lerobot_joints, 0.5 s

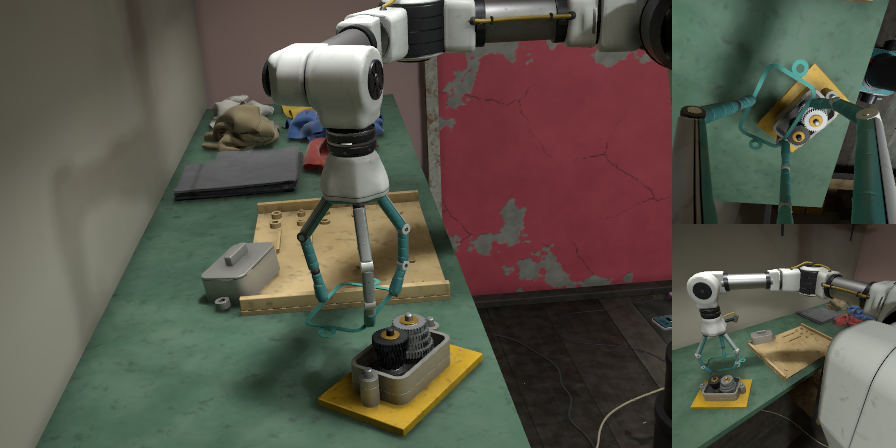R joints 95 6 -91 77 -89 89 92, 514 136 113, 1 0 -100, -94 35 -1, 92, tips 0 -55 200, 42 28 199, -42 28 200. Torso joints 314. Base. Camera 443 1108 608, 9 -93 -37, -99 -7 -8
{"j1.pos": 94.9, "j2.pos": 6.0, "j3.pos": -91.0, "j4.pos": 77.3, "j5.pos": -89.4, "j6.pos": 89.2, "j7.pos": 91.5, "grip.pos": 53, "thumb_x.pos": 0.0, "thumb_y.pos": -55.3, "thumb_z.pos": 199.6, "index_x.pos": 42.5, "index_y.pos": 27.9, "index_z.pos": 199.4, "middle_x.pos": -42.5, "middle_y.pos": 28.0, "middle_z.pos": 199.6, "t1.pos": 313.5, "forward.pos": 0.0, "left.pos": 0.0, "turn_left.pos": 0.0}

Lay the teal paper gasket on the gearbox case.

{"j1.pos": 93.0, "j2.pos": 2.4, "j3.pos": -92.3, "j4.pos": 83.3, "j5.pos": -90.7, "j6.pos": 87.5, "j7.pos": 113.6, "grip.pos": 44, "thumb_x.pos": 0.0, "thumb_y.pos": -46.7, "thumb_z.pos": 199.5, "index_x.pos": 38.3, "index_y.pos": 21.8, "index_z.pos": 199.1, "middle_x.pos": -38.9, "middle_y.pos": 22.5, "middle_z.pos": 199.3, "t1.pos": 313.5, "forward.pos": 0.0, "left.pos": 0.0, "turn_left.pos": 0.0}
